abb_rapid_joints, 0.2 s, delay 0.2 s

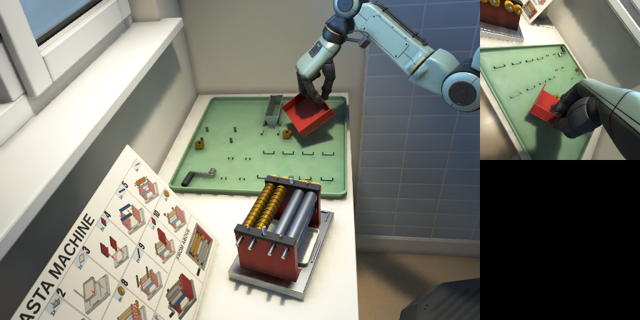R joints -12 19 102 16 -100 -50, 590 166 126, 3 -24 -97, 41 89 -21, 0, tips 19 48 148, 34 63 150, 7 65 150, -14 52 67. Torso joints 689. Base. Camera -211 913 720, 70 -40 -59, -56 -82 -11
MoveAbsJ [-12.5,19.2,102.1,16.3,-100.2,-49.6], vmax, fine, tool0;
g_MoveTo 0.0;
Set_thumb [19.1,48.3,147.9];
Set_index [33.6,62.5,150.0];
Set_middle [7.0,65.3,150.0];
Set_ring [-13.9,51.6,67.0];
Set_torso [689.0];
Set_base [0.0,0.0,0.0];

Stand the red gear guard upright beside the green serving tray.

MoveAbsJ [-27.2,27.9,93.7,-3.7,-107.4,-57.3], vmax, fine, tool0;
Set_thumb [23.6,80.1,132.7];
Set_index [26.6,44.5,141.0];
Set_middle [6.5,48.9,140.7];
Set_ring [-13.9,51.6,66.9];
